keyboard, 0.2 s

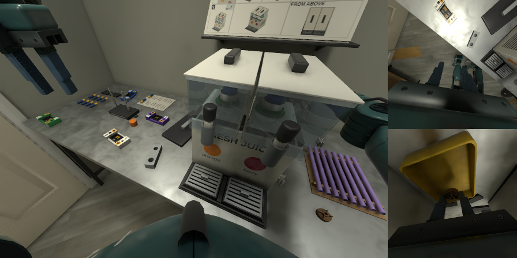R 360 381 541, -49 84 22, -40 1 -91, 32. L -277 109 251, 0 100 2, 100 0 0, 40. Base. Head 0 41. Camera 429, 0 66 75, 100 0 0

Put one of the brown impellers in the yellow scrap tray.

R> f15 x32
